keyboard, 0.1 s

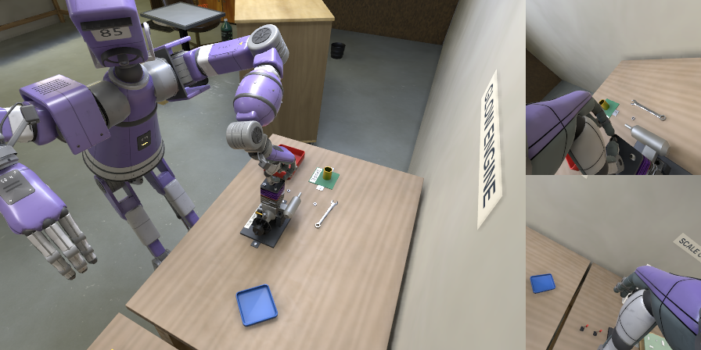R -311 411 298, 0 100 0, 79 0 -61, 96, tips 15 -12 123, 21 106 124, 4 106 125, -13 107 122. L 49 636 667, 0 100 0, -83 0 -56, 5, tips 17 -33 105, 18 -59 108, 7 -45 63, -10 -43 56. Base. Camera 796, 0 68 74, 100 1 0

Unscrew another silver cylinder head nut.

L> e12 x1 index 0 -1 0 middle 0 1 4 ring 0 1 3
